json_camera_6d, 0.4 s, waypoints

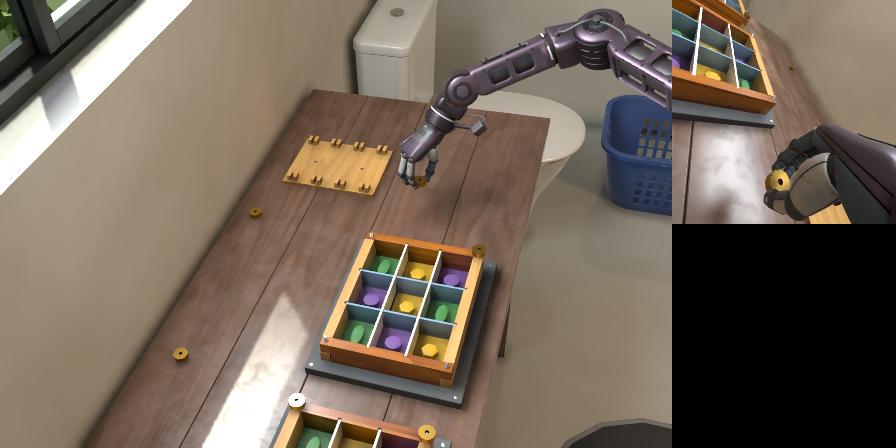R 168 -89 1554, 6 74 66, -89 34 -29, 18, tips 13 24 105, 20 53 105, 6 55 105, -9 35 47, -18 35 43. Base. Camera 1076, -7 -74 -67
{"arm": {"position": [0.168, -0.089, 1.554], "rotation": [0.442, 0.576, -0.687, -0.895, 0.336, -0.294], "gripper": 0.018, "thumb": [0.013, 0.024, 0.105], "index": [0.020, 0.053, 0.105], "middle": [0.006, 0.055, 0.105], "ring": [-0.009, 0.035, 0.047], "little": [-0.018, 0.035, 0.043]}, "base": [0.000, 0.000, 0.000]}

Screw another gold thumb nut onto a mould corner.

{"arm": {"position": [0.101, -0.041, 1.482], "rotation": [0.619, 0.491, -0.613, -0.783, 0.447, -0.433], "gripper": 0.003, "thumb": [0.015, 0.042, 0.098], "index": [0.019, 0.043, 0.103], "middle": [0.005, 0.046, 0.101], "ring": [-0.009, 0.035, 0.047], "little": [-0.018, 0.035, 0.043]}, "base": [0.000, 0.000, 0.000]}
